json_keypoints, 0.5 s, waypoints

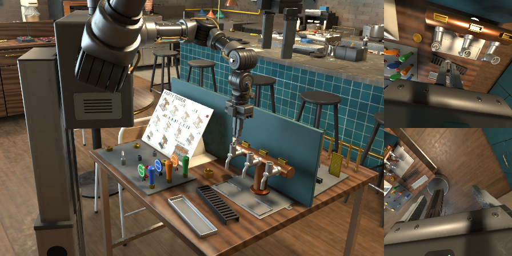R 436 -340 690, 0 0 -100, 0 -100 0, 110. L 529 223 270, 0 0 -100, 47 -88 0, 8. Base. Camera 140 -1113 817, 14 92 -36, 99 -15 2
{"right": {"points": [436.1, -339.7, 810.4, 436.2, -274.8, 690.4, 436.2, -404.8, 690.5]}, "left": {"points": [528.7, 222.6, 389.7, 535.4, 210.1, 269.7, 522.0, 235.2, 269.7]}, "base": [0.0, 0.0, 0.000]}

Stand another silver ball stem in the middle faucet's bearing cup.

{"right": {"points": [435.8, -339.7, 810.2, 435.8, -274.6, 690.3, 435.8, -404.6, 690.2]}, "left": {"points": [574.6, 181.7, 389.7, 581.2, 170.0, 269.7, 569.1, 192.8, 269.6]}, "base": [-0.1, 0.0, 0.000]}
